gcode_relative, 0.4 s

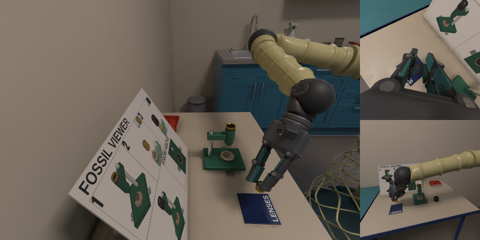R 813 160 108, 55 28 -78, 45 -89 0, 23. Camera 1042 437 456, -11 -87 -49, -99 14 -4

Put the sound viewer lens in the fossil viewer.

G91 G1 X3.9 Y-51.2 Z77.0 A0.3 B-0.2 C-4.0 S0.0
